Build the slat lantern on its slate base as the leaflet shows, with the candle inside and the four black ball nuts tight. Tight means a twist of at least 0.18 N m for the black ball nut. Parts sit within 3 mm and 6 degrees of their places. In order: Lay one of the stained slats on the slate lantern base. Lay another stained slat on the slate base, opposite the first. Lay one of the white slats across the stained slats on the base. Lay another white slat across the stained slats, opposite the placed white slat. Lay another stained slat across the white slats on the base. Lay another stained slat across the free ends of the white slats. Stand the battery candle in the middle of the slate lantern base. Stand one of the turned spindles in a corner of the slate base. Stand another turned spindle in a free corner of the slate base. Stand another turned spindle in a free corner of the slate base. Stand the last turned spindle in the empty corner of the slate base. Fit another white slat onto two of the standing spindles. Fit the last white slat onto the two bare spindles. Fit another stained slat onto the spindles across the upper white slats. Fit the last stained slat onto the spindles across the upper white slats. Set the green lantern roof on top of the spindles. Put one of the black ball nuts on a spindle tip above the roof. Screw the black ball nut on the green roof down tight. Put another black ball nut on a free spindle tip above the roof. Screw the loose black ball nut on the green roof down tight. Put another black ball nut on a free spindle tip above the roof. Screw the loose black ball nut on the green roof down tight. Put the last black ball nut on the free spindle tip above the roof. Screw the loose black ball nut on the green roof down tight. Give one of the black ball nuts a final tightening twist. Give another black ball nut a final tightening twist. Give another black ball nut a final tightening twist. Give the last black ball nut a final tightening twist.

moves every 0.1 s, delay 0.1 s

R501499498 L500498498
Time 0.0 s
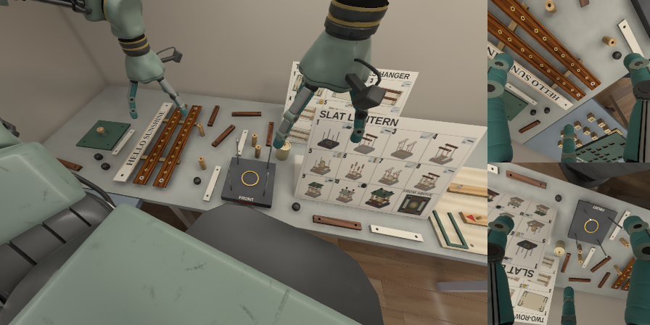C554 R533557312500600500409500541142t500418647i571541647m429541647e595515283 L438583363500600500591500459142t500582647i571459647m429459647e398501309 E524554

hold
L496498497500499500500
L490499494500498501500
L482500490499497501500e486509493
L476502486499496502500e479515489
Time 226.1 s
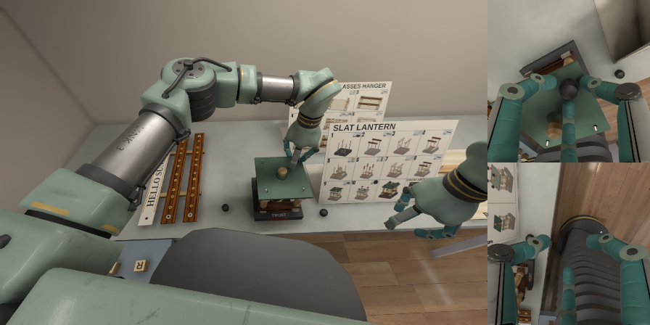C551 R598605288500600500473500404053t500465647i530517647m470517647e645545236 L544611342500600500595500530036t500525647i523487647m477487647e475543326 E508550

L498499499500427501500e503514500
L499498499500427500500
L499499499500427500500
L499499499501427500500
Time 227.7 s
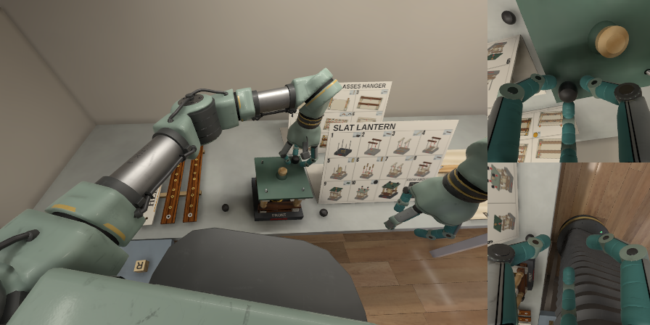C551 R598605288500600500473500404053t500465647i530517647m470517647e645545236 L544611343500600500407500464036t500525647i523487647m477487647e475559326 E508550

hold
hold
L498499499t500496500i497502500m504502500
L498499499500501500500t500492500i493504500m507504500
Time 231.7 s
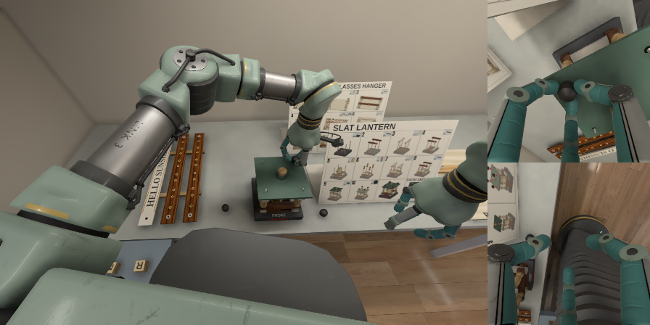C551 R597605288500600499474499404053t500465647i530517647m470517647e645545236 L544611342500600500500500400021t500516645i514486646m482495645e476538325 E508550

L498498499500512500500i482523484m527502486
L498498499500510500500
L498498499500510500500i483524484m528501486
L498498498500509500500
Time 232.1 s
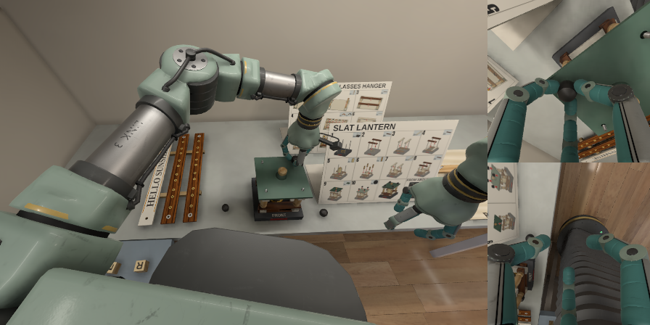C551 R598605288500600500474500404053t500465647i530517647m470517647e645545236 L544611342500600500487500401020t500516645i515487646m484493645e476537325 E508550

L499498498500510500500
L499498498500510500500
L499498498500510500500t500484492i481524484m524505487
L499498498500510500500
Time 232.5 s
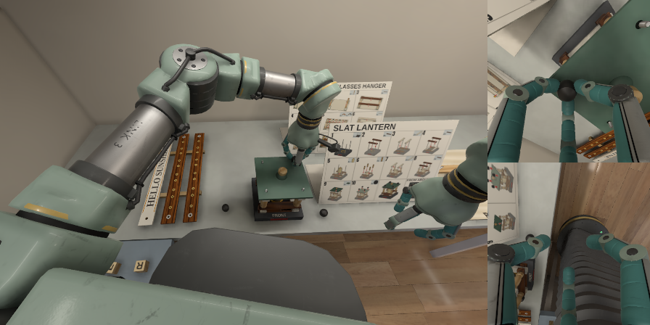C551 R598605288500600499473499404053t500465647i530517647m470517647e645545236 L544611342500600500476500403021t500516645i517488646m485490645e476537325 E508550

L499498498500510500500
L499498498500511500500
L499498498500516500500
L499497498501521500500i477519483
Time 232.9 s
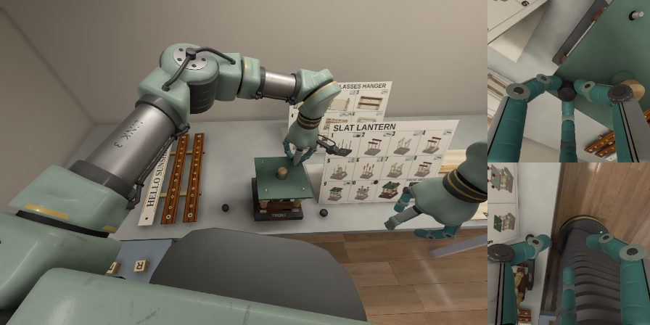C551 R598605288500600500473500404053t500465647i530517647m470517647e645546236 L543612342500600499463499407019t500514645i519502643m485489646e476537325 E508550

L500497500501517500500i476504488m525508486
Li484494496m525512485
Lt500487493i484494496m523512486
hold
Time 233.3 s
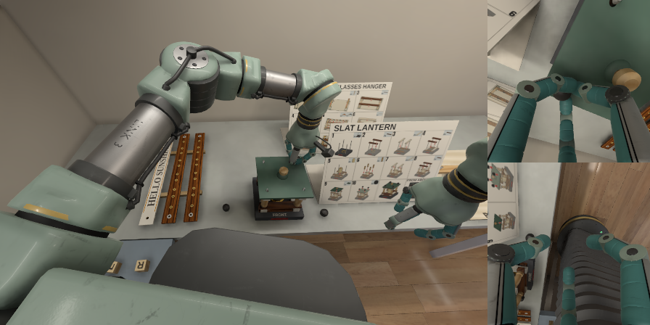C551 R598605288500600500473500404053t500465647i530517647m470517647e646546236 L543611342499600500450499413012t500511643i510510638m487489645e478536325 E508550

hold
Lt500490495i489499496m518508490
L502495500t500497498i496499499m507503497
L502485500501501499500t500501500i501500500m499500500
L503473499501499498500t500502500i502499500m498499500
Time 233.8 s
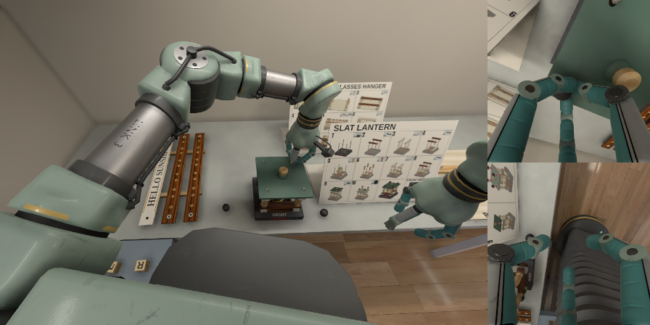C551 R598605288500600499473500404053t500465647i530517647m470517647e646546236 L543611342499600500450499414014t500512644i511510638m486489646e477535325 E508550

L502469499501490499500t500503499i503498500m498498499
L499473499500478499500t500507500i507493502m494496500
L497483499500467500500t500512502i512487506m491496501
L498491500500461499500t500512503i511484507m491498501
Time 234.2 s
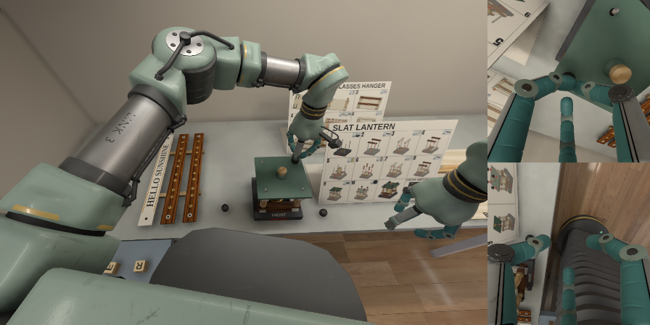C551 R598605288500600500473500404053t500465647i530517647m470517647e644546236 L544602342501600500463501407021t500517644i515506639m483487646e475530324 E508550

L499497500500458500500i508485506e503506500
L500499500500457500500t500505501i504488503
L501500499500456500500
L501500499500457499500i501496501m499500500
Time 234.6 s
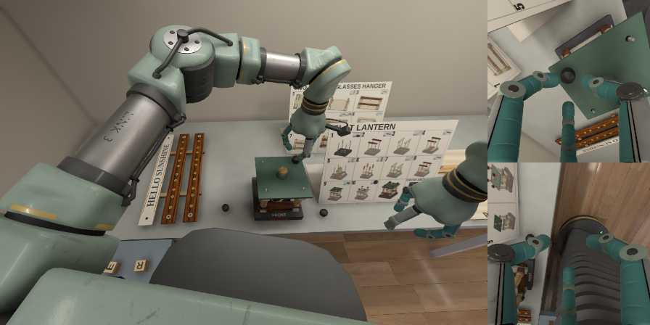C551 R598605288500600500474500404053t500465647i530517647m470517647e645545236 L544601343500600501512501401040t500528646i524489646m475485647e476531324 E508550

L500501499500459499500i501498500
L499501500500462499500
L499500499499470500500i500499500
L499500499500478500500
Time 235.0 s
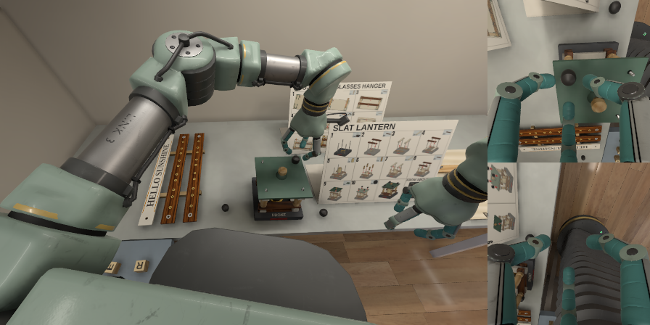C551 R598605288500600500473500404053t500465647i530517647m470517647e645546236 L545601343501600501558500418042t500529646i525486646m475485647e476533324 E508550

L499499499500488500500
L499499499
hold
hold
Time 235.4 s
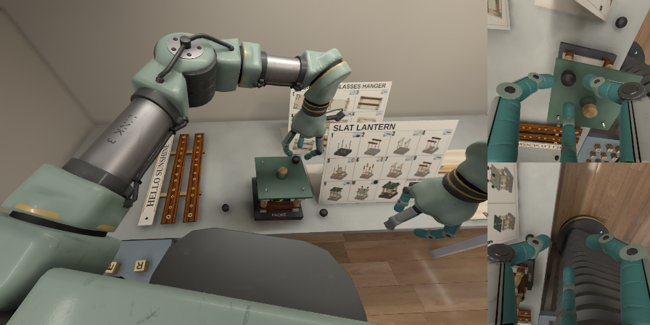C551 R598605288500600500474500404053t500465647i530517647m470517647e645546236 L545602343501600500569500428042t500529646i525486646m475485647e476533324 E508550

L498507499500499500500t500497500i497501500m503502500
L498516500t500496499i494503498m506504498
L498521500t500498500i498501500m502501500
L498520500t500494498i492505497m508504497
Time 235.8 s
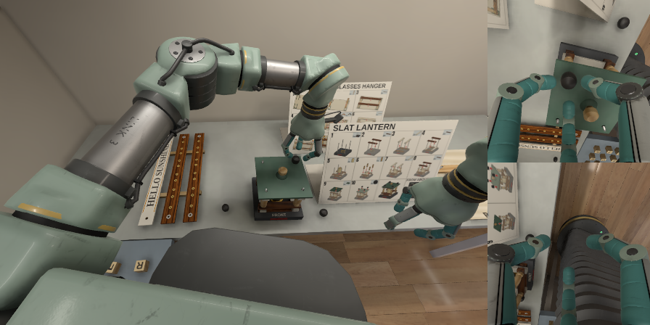C551 R598605288500600500473500404053t500465647i530517647m470517647e645546236 L545606343500600500570500428034t500526646i521487645m479488646e477536325 E508550

L498515499t500501501i502499501m499499501
L498511498t500495499i494504498m506504498
Lt500503501i503498502m496498502
hold
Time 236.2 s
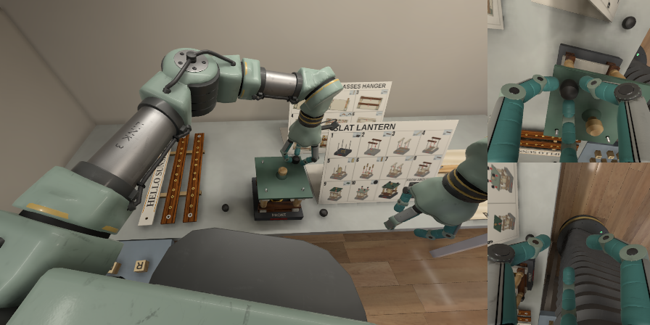C551 R598605288500600499474500404053t500465647i530517647m470517647e645546236 L544611343500600500570500428028t500523646i519489645m481489645e477539325 E508550

L499499499t500503501
hold
L499499499
Lt500496500i496502500m504502500
Lt500495500i496503500m505503500
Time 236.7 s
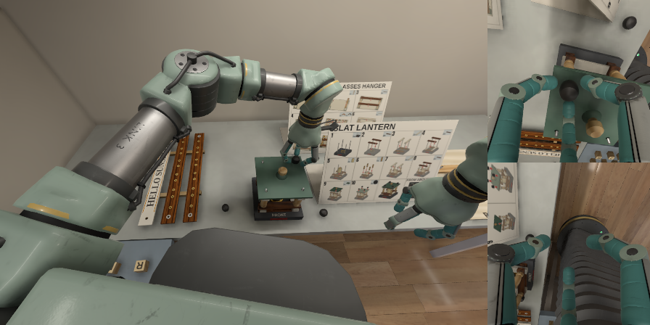C551 R598605288500600500473500404053t500465647i530517647m470517647e645546236 L544611343500600500570500428035t500525647i521487647m478487647e477539325 E508550

Lt500495500i495503500
Lt500495500i495503500m505503500
Lt500495500i495503500m503501500
Lt500495500i498501500m501500500
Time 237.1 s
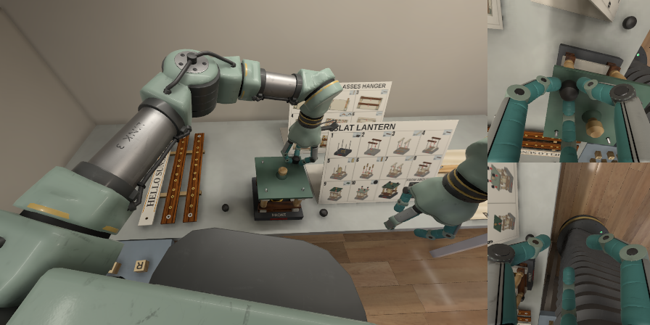C551 R598605288500600500473500404053t500465647i530517647m470517647e645546236 L545611343500600500570500428024t500519647i517490648m482489648e477539325 E508550

Lt500493497i490505495m510506495
Lt500488493i483510489m518511489
Lt500486492i481511488m520512488
L498499499500505500500t500487493
L498498499500511500500i483509490
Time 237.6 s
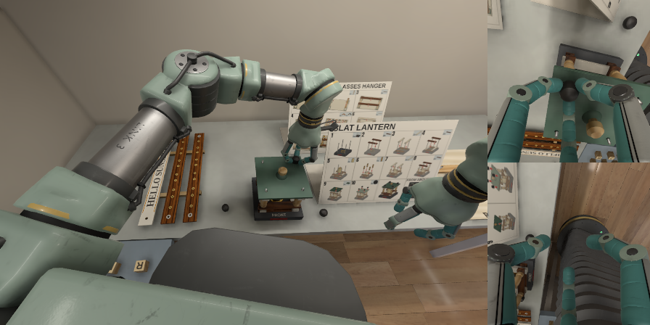C551 R598605288500600499473499404053t500465647i530517647m470517647e645546236 L544611343500600500569500428021t500518646i515491646m483490646e477539325 E508550

L498498499500515500500m519510490
L499498499500516500500
L498498499500514500500t500485493i482512489m522510488
L498498498500512500500t500483491i481514487m525511486
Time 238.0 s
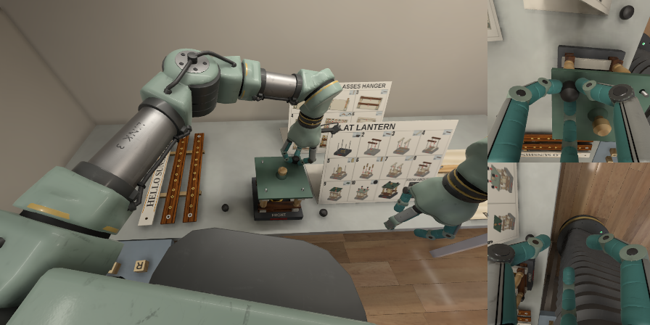C551 R597605288500600500473500404053t500465647i530517647m470517647e645545236 L544611343500600500555500417021t500518646i513490646m482492646e477539325 E508550

L498498498500510500500t500481490i479516485m528511483
L498498498500509500500i480517485
L498497499500507500500m528510484
L498497499500506500500i480519485m528509484
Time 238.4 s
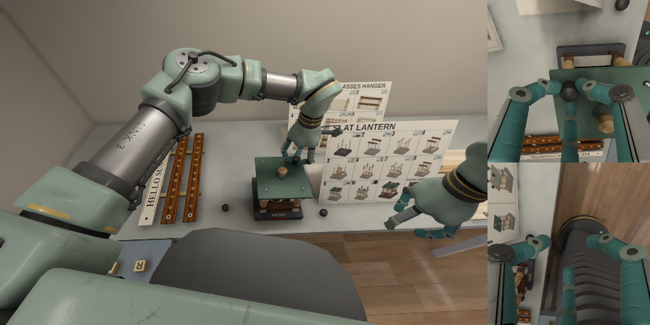C551 R597605288500600500473500404053t500465647i530517647m470517647e645545236 L544611343500600500546500411021t500518646i513489646m482494646e477538325 E508550

L498497499500504500500
L498497499500504500500
Li481520485m528507485
L499497499500504500500
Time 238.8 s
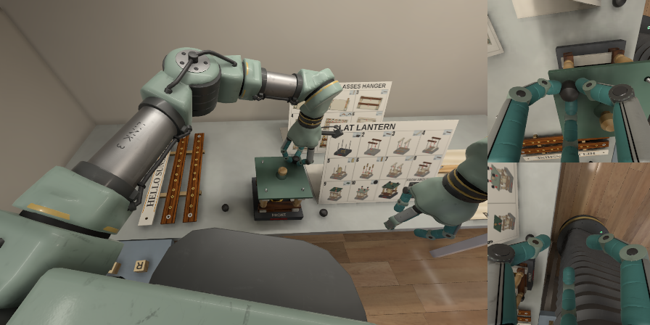C551 R597605288500600500474500404053t500465647i530517647m470517647e645545236 L544611343500600500542500409020t500518646i513489646m482494646e477538325 E508550

Li481521485m528506485
L499497499501504500500
L499497499501504499500i482522485m529505485
L499499499500499500500
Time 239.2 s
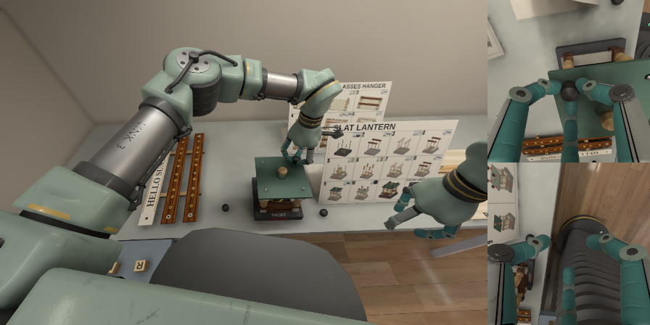C551 R598605288500600500473500404053t500465647i530517647m470517647e645545236 L544611343500600500539500408020t500518646i513489646m482494646e477538325 E508550

Li483523484m530504484
hold
hold
hold
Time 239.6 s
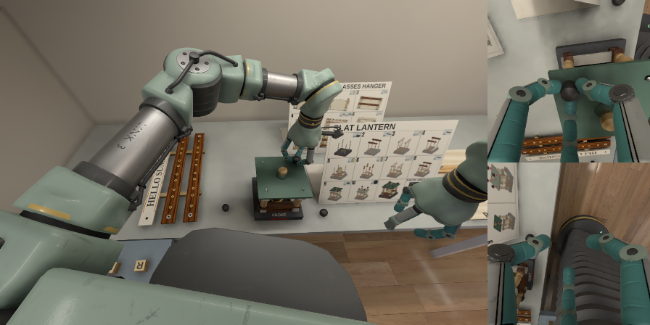C551 R598605288500600500473500404053t500465647i530517647m470517647e645546236 L544612343500600500541500409020t500519646i513489646m483492646e478538325 E508550

L499498499t500489495i489513493m516505493
L499495499t500499500i499501500m502501500
L499483499t500501500i501499500m499500500
L496470498t500502500i502499500m498498500
L482463496500495499500t500503499i503499499m498498499
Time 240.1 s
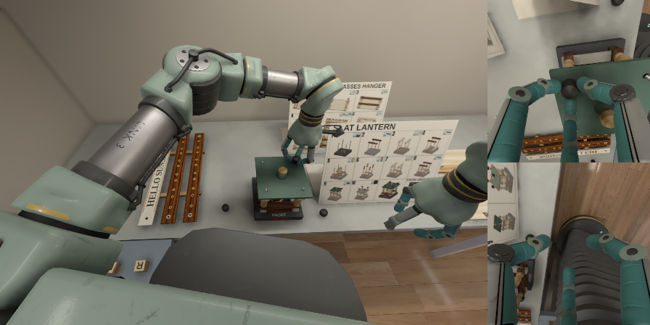C551 R598605288500600499473499404053t500465647i530517647m470517647e645546236 L544607343500600500541500409023t500520646i514488646m482492647e477535324 E508550

L463466493500489500500t500508500i509496500m493495500
L443480493500483500500t500507500i509497500m493495500
L430494491500480500500t500505500i508498501
L424506491500478500500m498497500
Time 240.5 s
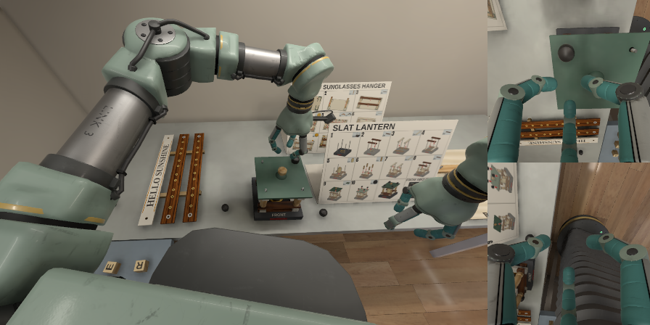C551 R597605288500600500473500404053t500465647i530517647m470517647e645546236 L528599342500600500555500417039t500528646i523486646m475487646e459528327 E508550

L423511490499478500500t500501500m499498500
L424514490499478500500
L424516489499478500500i501500500
L424517489500478501500
